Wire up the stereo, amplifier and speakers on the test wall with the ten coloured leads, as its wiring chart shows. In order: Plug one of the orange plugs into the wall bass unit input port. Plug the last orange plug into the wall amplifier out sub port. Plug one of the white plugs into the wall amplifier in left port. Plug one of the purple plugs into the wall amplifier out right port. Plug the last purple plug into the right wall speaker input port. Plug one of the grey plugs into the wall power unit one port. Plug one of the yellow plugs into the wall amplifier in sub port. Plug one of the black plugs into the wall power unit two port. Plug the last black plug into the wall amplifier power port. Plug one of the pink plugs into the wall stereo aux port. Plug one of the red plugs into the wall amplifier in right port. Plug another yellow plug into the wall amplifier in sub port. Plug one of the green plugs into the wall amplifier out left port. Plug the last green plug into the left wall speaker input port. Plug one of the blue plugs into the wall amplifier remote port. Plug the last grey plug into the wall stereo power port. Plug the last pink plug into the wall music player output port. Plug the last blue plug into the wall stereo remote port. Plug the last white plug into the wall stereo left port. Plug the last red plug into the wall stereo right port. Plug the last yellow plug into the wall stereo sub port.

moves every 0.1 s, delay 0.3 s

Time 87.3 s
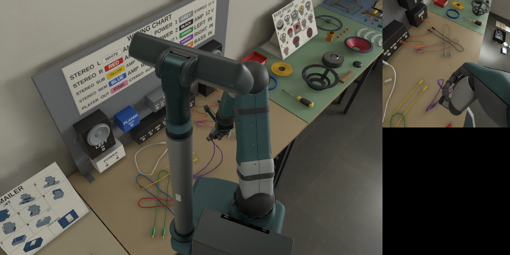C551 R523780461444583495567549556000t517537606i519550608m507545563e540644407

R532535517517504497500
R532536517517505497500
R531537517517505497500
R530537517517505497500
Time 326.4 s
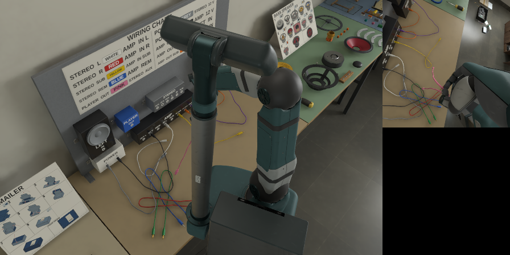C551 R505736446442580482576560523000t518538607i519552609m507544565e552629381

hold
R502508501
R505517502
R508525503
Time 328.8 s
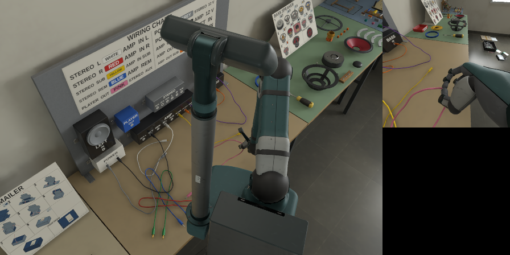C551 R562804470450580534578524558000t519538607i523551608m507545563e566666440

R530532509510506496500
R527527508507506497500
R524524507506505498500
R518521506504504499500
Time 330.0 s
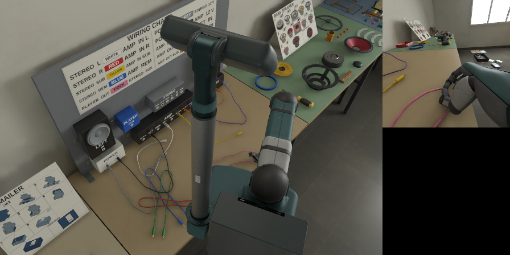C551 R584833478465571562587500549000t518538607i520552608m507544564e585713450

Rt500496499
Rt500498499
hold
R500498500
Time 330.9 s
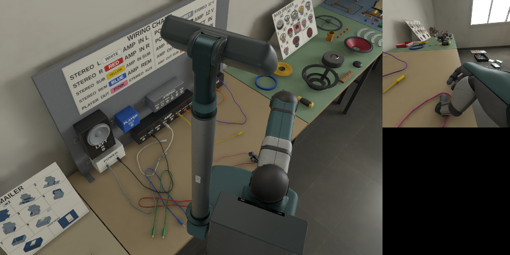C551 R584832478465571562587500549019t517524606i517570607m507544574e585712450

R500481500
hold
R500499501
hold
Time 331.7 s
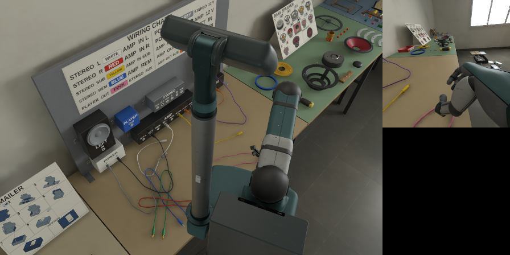C551 R584820478465571562587500549019t517524606i517570607m507544574e584700449

R475495496495487491500t500500499i500498499m500499499
R470494496495484489500t499498500i500499500m499500500
R466494495494481488500t500501499i501497499m500500499
R463493495494479487500t500502501i500500501m500500501
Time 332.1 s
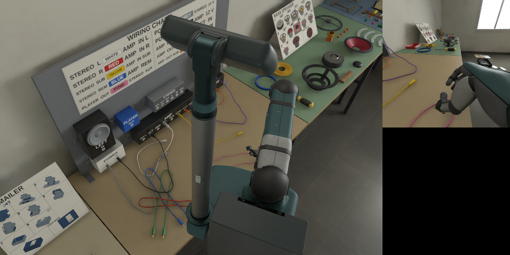C551 R578819477465576555581496558012t518528606i518566607m507544574e580697450

R461493495495478487500t500502500i500499500m500499500
R461493494496478487500t500500501i499501501m500500501
R461493494496477487500t500501500
R462493494496477487500
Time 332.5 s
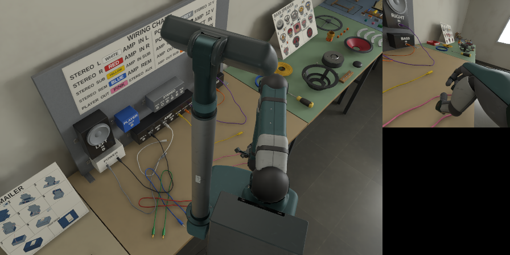C551 R564817474467586538561488579011t517528606i518564607m506544573e570691451

R461494494497477487500
R462494494498477488500
R463494494498478488500
R465495494498479489500t500499500
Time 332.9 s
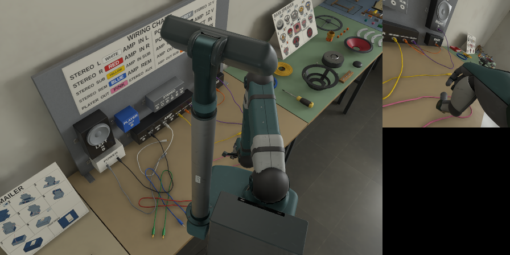C551 R549814471475594523528485595010t517529606i517565608m506544574e556684449

R468496494499481490500
R470501494500483492500
R472507494500485494500
R478516495500490496500
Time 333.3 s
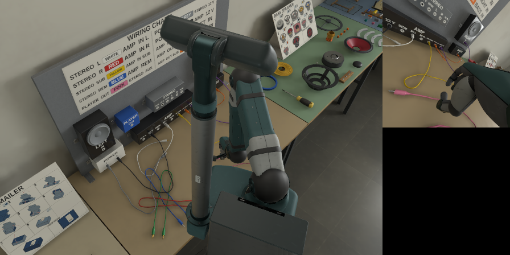C551 R534812468488598514492485599010t517529606i517565608m506544574e543678445

R484521497500494499500
R489521497500497500500
R491517498500498500500
R494512498500498500500
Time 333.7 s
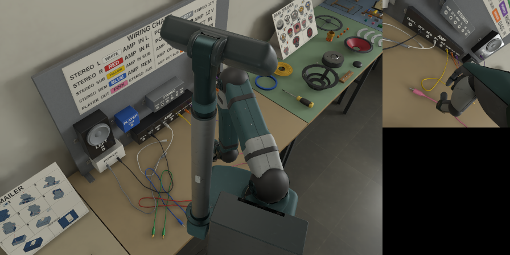C551 R523816466495599512469487594011t517529606i517565608m506544574e534679443

R496508499
R497504499
R499502500
hold
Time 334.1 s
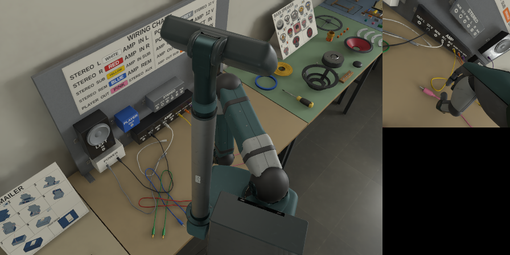C551 R519823465495599511465488593011t517529606i517565608m506544574e531687445

hold
hold
R495508497499500501500
R491516495499500502500
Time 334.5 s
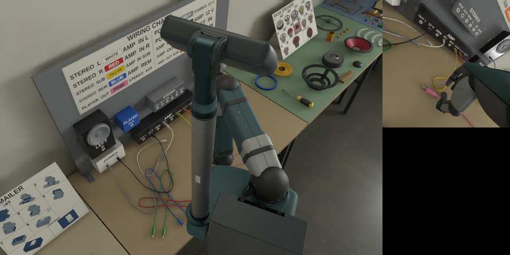C551 R518825465495599511465488593011t517529606i517565608m506544574e530689445

R493519496
R496518497500500501500
R498514498
R499510499
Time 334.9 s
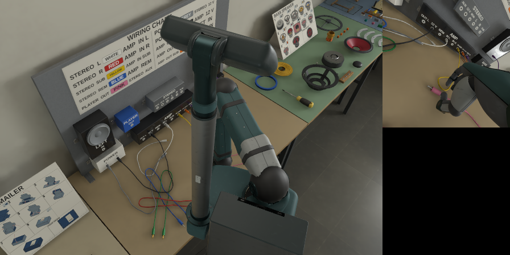C551 R516829463493599510465488593011t517529606i517565608m506544574e528692446

R499505500
R500502500
hold
R500501500500500500500t501504501i501495500
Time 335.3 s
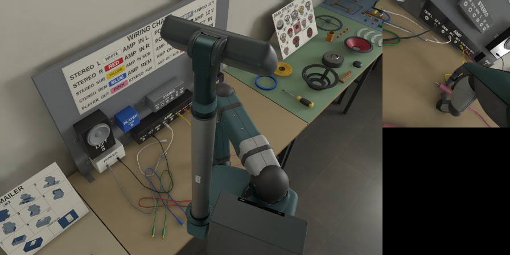C551 R515835463492599510465488593011t517529606i517565608m506544574e527699446

Rt500504501
Ri500495500
Rt500502501i500495500
Rt500502500i500495500
Rt500502500i500495500
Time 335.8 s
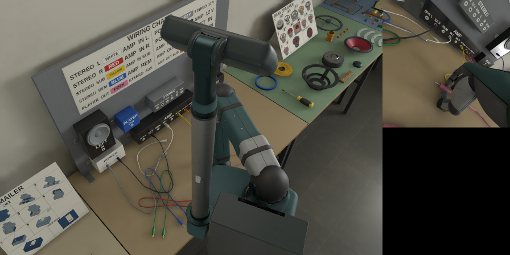C551 R515835463493599510465488593005t517532606i518561608m506544574e527699446

Rt500498500i500499499
Rt500499500i500499499m500500498
R500501499499501501500m500500497
R501501499498504503500t500501500i500498499m500500497
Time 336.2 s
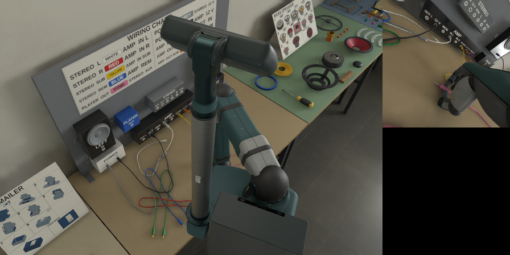C551 R515835463492599510465488593001t517534606i518557609m506544574e526699446

R501501500497508506500t501501500m500500497
R501501500496510508500
R500501500496510508500
R500501500496510508500
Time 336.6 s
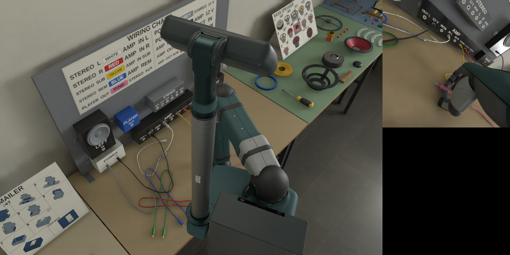C551 R515835463490599509470488595002t517534606i518557608m507544571e527699447

R500501500496511509500
R501501500497511509500
R501501500498510509500
R501501500498510509500
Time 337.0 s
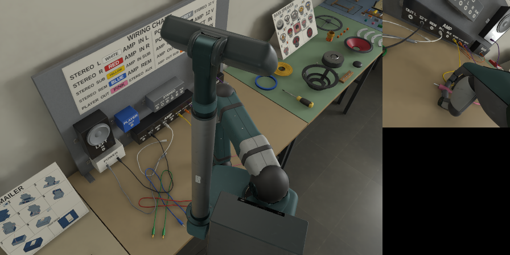C551 R514835463478598505486492599001t518534605i518557608m507544570e527700447

R501501500498510509500
R501501500498509509500
R501501500499509509500
R501501500499509509500
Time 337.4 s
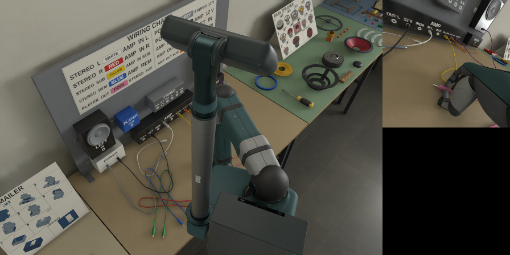C551 R514835463466594506502495600001t518534606i518557608m507544570e528701447

R501501500499509509500
R501501500500509509500
R501501499500508509500
hold
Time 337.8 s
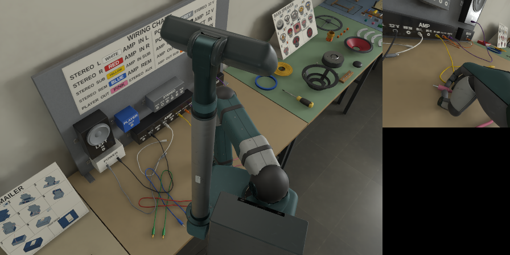C551 R514835463455589509517498599001t518534606i519557608m507544570e528704448

R500501500500501502500
hold
hold
R500501500500500500500
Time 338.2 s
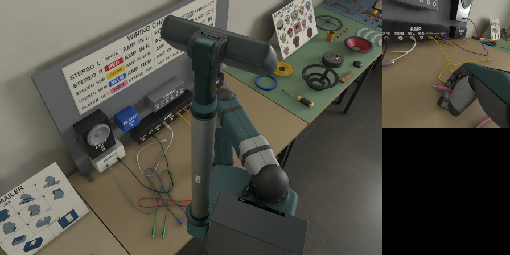C551 R514835463448584514525500597001t518534606i519557607m507544570e529707448

R500500500t500503498i501495498
R500498500t500507497i501492496m500500498
R500496500t501511495i502489494m500500497
R500493499m500500497
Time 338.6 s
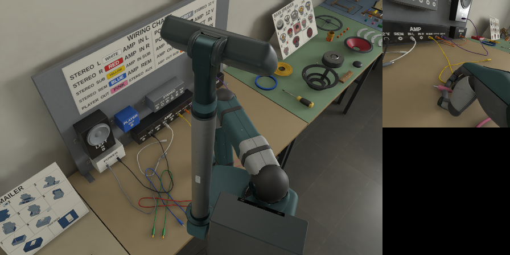C551 R514835463447584514525500597001t518534606i519556607m507544570e529707448

R499490499i502489494m500500497
R499486500m500500497
R500484500m500500497
R500483501m500501498
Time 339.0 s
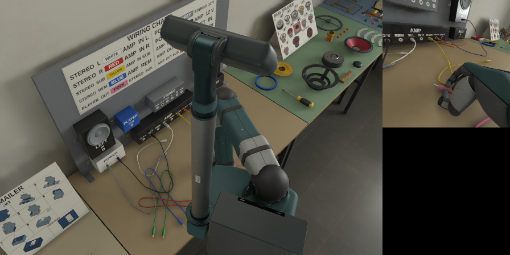C551 R514832463447584514525500597000t518535606i519555607m507544567e529705448

R500485500
R500488500
R500491500
R500495500
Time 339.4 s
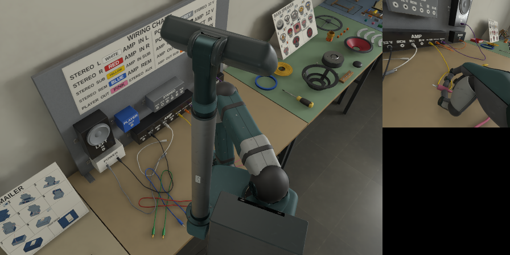C551 R514825463447584514525500597000t518534607i523555608m507544563e529699447

hold
hold
R495493504496502501500
R491484508491504503500
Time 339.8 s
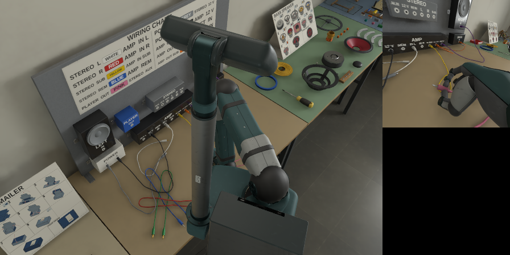C551 R514822463447584514525500597001t518534607i523555608m507545563e529694447

R487478511487506503500t501512494m500500499
R485475514485507503500
R482470517483509503500
R479465519481511502500
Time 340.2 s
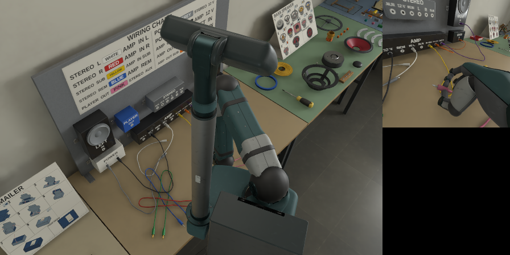C551 R511818465446583509529509595000t518534607i523555608m507545563e529688445

R477462520479513501500
R476460520478514500500t503512493
R475459521478515498500
R475459521479515497500
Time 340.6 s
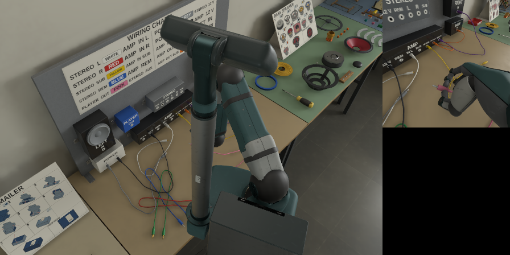C551 R502804472442581495542535584000t517534607i523555608m507545562e529669436

R475460521480516495500
R474463521482515494500
R472476523486512494500
R471491525490508495500
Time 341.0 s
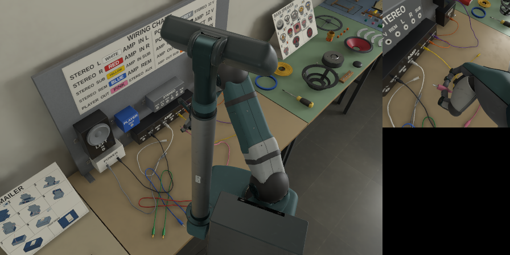C551 R491786480441579483560556557000t518535607i523555608m507545562e530657426

R473506525494503497500
R476515523
R480516520500499500500
R483512518
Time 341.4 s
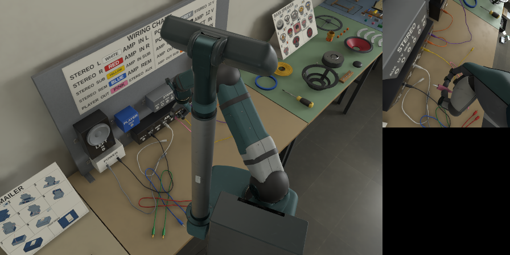C551 R479778491444580477572560535000t518535607i523555608m507545562e525662428

R485508515501499501500
R488505513
R492503509
R494502506
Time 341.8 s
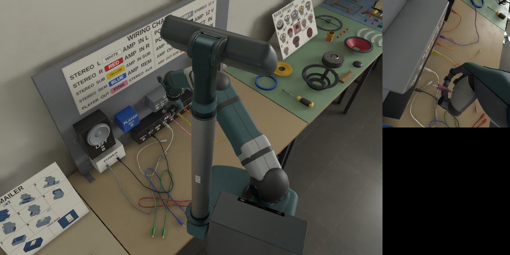C551 R471784499445580475572560535000t518534607i523555608m507545562e519676435

hold
R498500502
hold
R500500500500499500500t503512493
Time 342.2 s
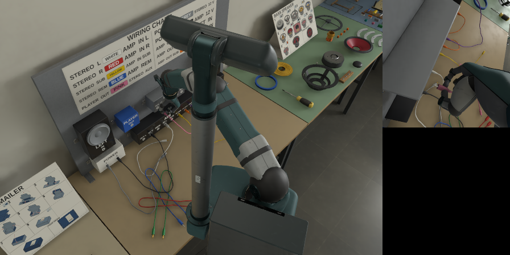C551 R467785503445580476571560535000t518534607i523555608m507545562e517682437

hold
hold
R499501501501501501500
R497502502502501501500
